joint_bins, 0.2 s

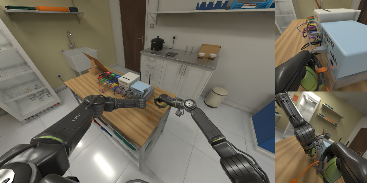R joints 47 18 -43 69 98 -46 -51, 584 22 132, 11 58 -81, 41 71 57, 0, tips 18 38 105, 20 48 108, 7 46 62, -10 44 55, -22 42 51. L joints 71 18 -102 63 28 -71 154, 671 184 29, 55 -16 -82, -29 -96 -1, 3, tips 16 -34 106, 18 -59 109, 6 -45 63, -10 -43 56, -22 -42 51. Torso joints 469. Base. Head 16 39. Camera 104 25 629, 75 21 -63, 27 -96 0

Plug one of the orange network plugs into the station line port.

128 128 128 128 128 128 128 1 128 128 128 128 128 128 128 128 128 128 128 128 128 128 128 128 128 128 127 128 129 127 0 128 128 128 128 128 128 128 128 128 128 128 128 128 128 128 128 128 128 128 128 128
